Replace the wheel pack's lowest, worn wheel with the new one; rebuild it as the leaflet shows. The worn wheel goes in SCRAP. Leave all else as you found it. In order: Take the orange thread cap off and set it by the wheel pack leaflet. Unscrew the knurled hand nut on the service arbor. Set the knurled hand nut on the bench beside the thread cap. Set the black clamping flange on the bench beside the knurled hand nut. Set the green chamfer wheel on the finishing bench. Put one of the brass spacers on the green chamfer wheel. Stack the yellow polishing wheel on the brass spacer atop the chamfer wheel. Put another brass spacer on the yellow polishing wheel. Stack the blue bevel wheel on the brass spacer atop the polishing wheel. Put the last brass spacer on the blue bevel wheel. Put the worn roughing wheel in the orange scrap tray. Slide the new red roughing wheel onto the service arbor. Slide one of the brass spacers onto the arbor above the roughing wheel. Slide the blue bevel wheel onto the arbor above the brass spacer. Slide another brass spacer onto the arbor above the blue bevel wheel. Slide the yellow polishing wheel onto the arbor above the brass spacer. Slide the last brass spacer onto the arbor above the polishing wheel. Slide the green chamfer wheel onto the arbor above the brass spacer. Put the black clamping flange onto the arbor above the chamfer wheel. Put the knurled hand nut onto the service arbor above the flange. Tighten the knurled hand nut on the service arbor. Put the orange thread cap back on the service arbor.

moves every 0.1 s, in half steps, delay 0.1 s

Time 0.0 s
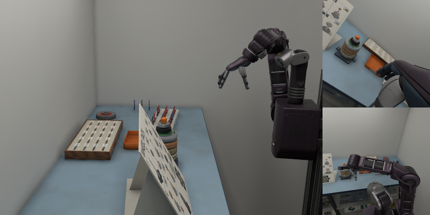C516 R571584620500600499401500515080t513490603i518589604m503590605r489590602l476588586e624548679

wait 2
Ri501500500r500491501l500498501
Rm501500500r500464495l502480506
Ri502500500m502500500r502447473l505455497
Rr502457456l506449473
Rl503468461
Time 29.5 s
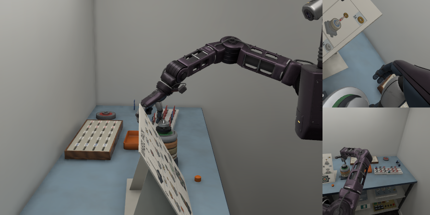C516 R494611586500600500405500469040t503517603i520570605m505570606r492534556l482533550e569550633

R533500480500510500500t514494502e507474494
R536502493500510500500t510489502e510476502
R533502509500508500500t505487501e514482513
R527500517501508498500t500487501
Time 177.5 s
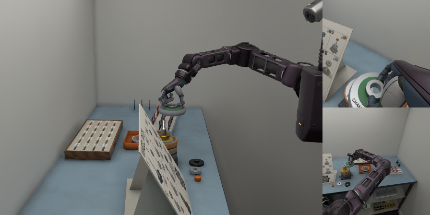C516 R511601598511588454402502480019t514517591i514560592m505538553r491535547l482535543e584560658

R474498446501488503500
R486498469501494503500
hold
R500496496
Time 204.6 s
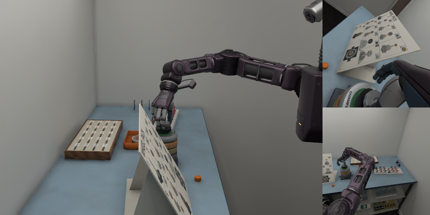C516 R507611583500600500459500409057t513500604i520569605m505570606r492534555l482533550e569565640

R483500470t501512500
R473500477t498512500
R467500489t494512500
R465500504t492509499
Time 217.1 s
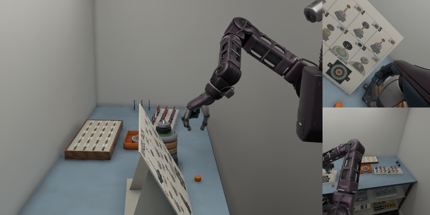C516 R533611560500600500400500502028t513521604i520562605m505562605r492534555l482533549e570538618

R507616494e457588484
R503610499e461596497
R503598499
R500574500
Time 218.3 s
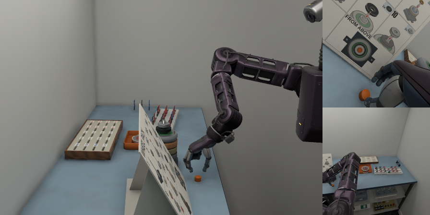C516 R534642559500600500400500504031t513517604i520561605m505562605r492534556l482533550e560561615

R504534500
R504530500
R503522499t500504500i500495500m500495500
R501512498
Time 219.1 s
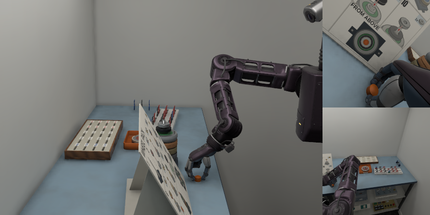C516 R534649559500600500400500504018t513523604i520554606m505554605r492534556l482533550e560566614

Rt500499500i500494500m500499500
Rt500503499i500498499m500499499
Rt501509498i499497499m500497499r500500498l500500499
Rt501511497i499498498m500496498l500500498
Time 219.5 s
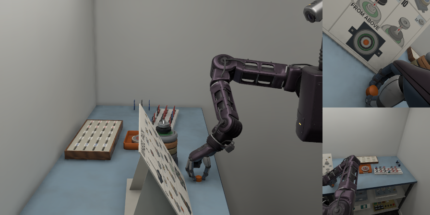C516 R534649559500600500400500504016t513523604i520552606m505553605r492534555l482533549e560566614

Rt501508498m500497499r500500497
Rt500508498i500496498m500496498l501500498
Rr500500498l501500498
Ri499496499r500500498
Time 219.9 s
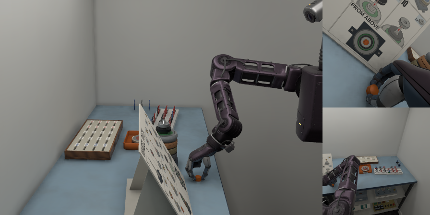C516 R534649559500600500400500504016t513524604i520551605m506553605r492534552l483533547e560566614

R501492498r500500498l500500498e501490498
R501480498e503478499
R501456498r500500498l500500498e506462505
R501428498e512446512
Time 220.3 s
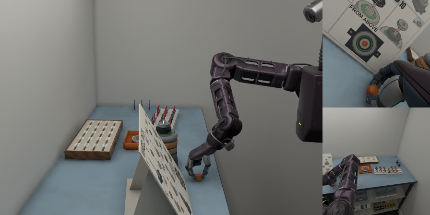C516 R534645559500600500400500504016t513524604i520552605m506553605r492533550l482533545e560563614

R503404499e519426516
R503390499r500501498l500501499e526416515
R503384499t501509498m499495498
R498382499t501510497i500495499
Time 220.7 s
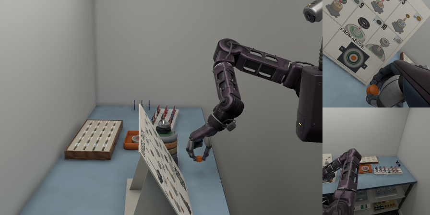C516 R534623560500600500400500504016t513524604i520552605m505553605r492534548l482534543e565548618

R489388510501496498500t501512497m499494498r499501499l500501499
R475396526501492498500
R456418546500486500500i499494498e537466557
R439446564502480501500m500493498r500501499
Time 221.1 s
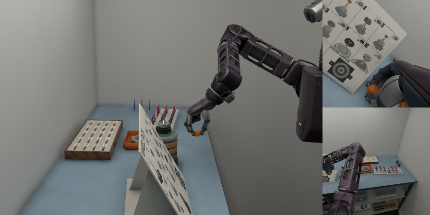C516 R530606564500600500400500499014t513525604i520552605m505553605r491535547l482535543e572538626

R427474576502476501500
R422492583500474500500
R423502581500474500500
R427504576500474500500
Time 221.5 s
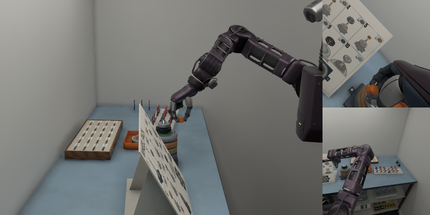C516 R516603579501600500401501483014t513525604i520551605m505552605r492536547l482535543e575543638

R440504562502478501500e504528529
R457502544501484503500
R476500524
hold
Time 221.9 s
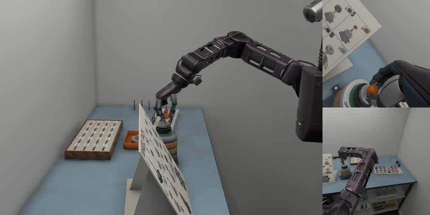C516 R506604589500600500404500472014t513525604i520551605m505552605r492536547l482535543e576547642

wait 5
R502500496
hold
hold
R500502496
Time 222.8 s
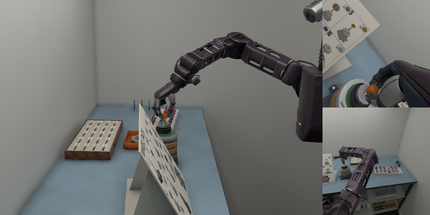C516 R506604589500600500404500472014t513525604i520551605m505552605r492536547l482535543e576548642

R500504496
R500508496t499511497m500493497
R502508496
hold
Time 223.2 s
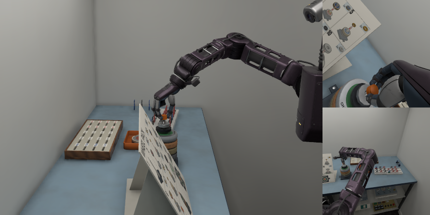C516 R505605589500600500404500472014t512525604i520551605m505552605r492536547l482535543e575548642

hold
hold
R502506496t501514496i498494498m500492496
R502510496t502521492i498490496m500489494
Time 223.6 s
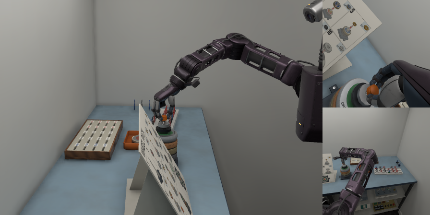C516 R505606589500600500404500472014t512525604i520551605m505552605r492536547l482535543e575549642

R504514497t503522492m500488494
R503514499t503523492i499490497
R503516499
R501516498
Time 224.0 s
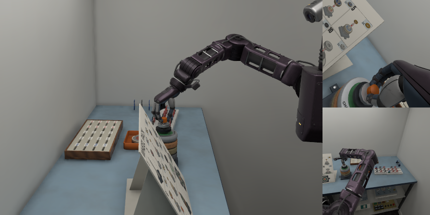C516 R506608589499600500404499472013t512525604i520550605m506552604r492536547l482535543e575550642

R501516498
R502514496501498498500
hold
hold
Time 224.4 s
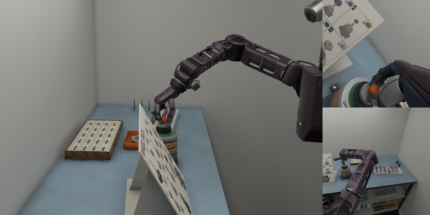C516 R505608589499600500404499471012t512525604i520549605m506552604r492536547l482535543e574550642

hold
R501508498
R501504498
R501498498
R504496497
R504494497t504523491
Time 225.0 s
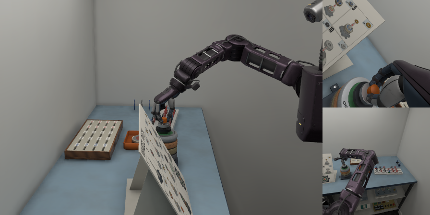C516 R505608589500600500404500471013t513525604i520549605m506552604r492536547l482535543e575550642

Rt503520493i498493497m498490496
R502496496t503516495i498494498m498491497
Rt503518493i498493497m499490496
Rt503521492i498491497m500489495
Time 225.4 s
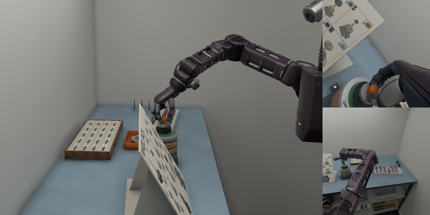C516 R505608589500600500404500471013t513525604i520550605m505552605r492536547l482535543e575550643

Rt503523491i498490497m500488495
hold
Rt501512497i499495499m499494498
R504498497t500500499i500500499m499500500
R504500497t500498500i500502500m500502500
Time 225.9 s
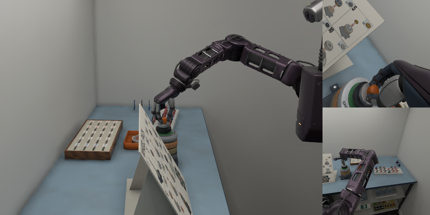C516 R505607589500600500404500471016t513523604i520551605m505553605r492536547l482535543e575550643

Rt500496500i500504500m501504500
Rt500493500i500510500m501508500r500500501l500500501
Ri500510500m500508500r500498505l500498504
R501492498t500495500i500508500m500506500r500499504l500499504
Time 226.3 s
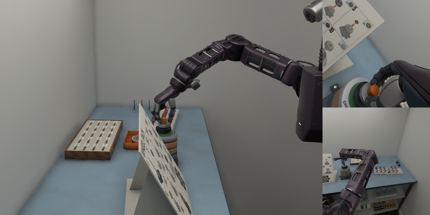C516 R506608589500600500404500471029t512518604i520559605m506560605r492535548l482534544e575550643

R501478498t500498500l501498503
R504454497t500495500i500506500m500506500r500501503l501500504
R509426495t500495500e515462496
R526414492t500490500i500510500m499510500r500500503l500500502
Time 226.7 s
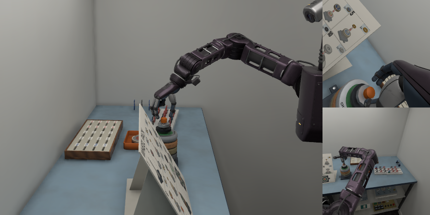C516 R506600589500600500404500471040t512513604i520566605m506566605r492535553l482533549e576546643

R546416486l500500501
R555436486t500492500i500508500m500508500
R550458488r500499501
R533478491
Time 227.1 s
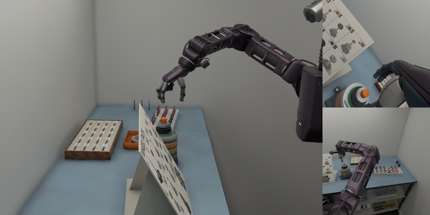C516 R515587587500600500404500471059t512504604i520576606m505575605r492534555l482533550e582539644

Rm500501500
hold
hold
hold
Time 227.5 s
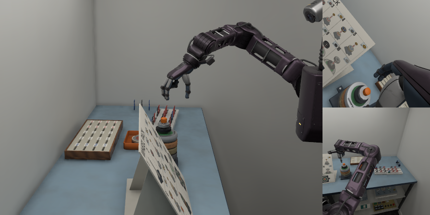C516 R516586586500600500404500471061t512503604i520576606m505576605r492534555l482533550e583538645

hold
hold
hold
hold
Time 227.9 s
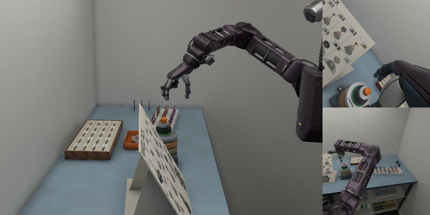C516 R516586586500600500404500471061t512503604i520576606m505576605r492534555l482533550e583538645

hold
hold
hold
hold
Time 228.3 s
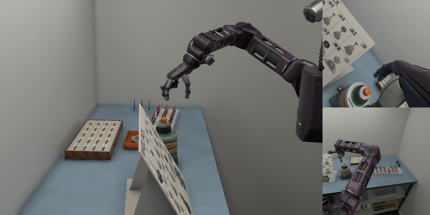C516 R516586586500600500404500471061t512503604i520576606m505576605r492534555l482533550e583538645

done
